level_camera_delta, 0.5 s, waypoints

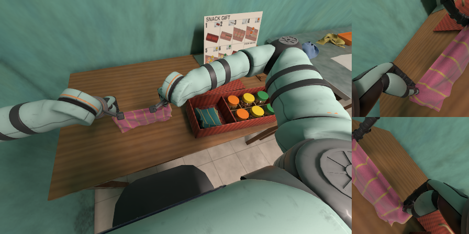R -34 408 308, 0 100 0, -39 0 92, 0, tips 11 31 104, 16 41 105, 3 41 104. L -218 407 254, 0 100 0, 16 0 -99, 0, tips 13 -32 106, 14 -43 106, 3 -41 106. Base. Head -17 52. Camera 543, 4 86 51, 100 -4 0

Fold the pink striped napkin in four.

R501491501500498500501t503514495i500491496m500497498 L499490499500499500500t502481493i502513495m501505497 B500500500
